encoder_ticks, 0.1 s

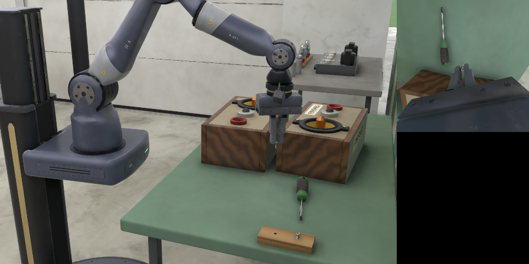R joints 0 43 71 0 65 -111, 582 2 157, 0 0 -100, -93 -36 0, 9. Torso joints 465. Base. Camera 673 -1136 575, -24 91 -33, 97 26 0
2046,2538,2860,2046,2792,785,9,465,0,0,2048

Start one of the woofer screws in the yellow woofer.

1984,2523,2859,2049,2810,746,0,465,0,0,2048
